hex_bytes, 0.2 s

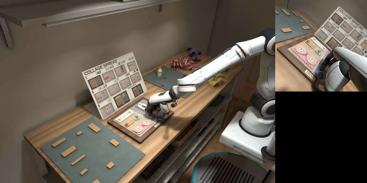R 126 758 891, 0 100 0, -87 0 50, 0, tips 24 52 154, 26 80 156, 9 64 89, -15 60 80, -31 59 72. Base. Camera 790, 1 54 84, 100 -3 0

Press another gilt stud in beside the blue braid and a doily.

800806807800800800FFF8058227ED8047E87F480080080080180D803800800800800800800
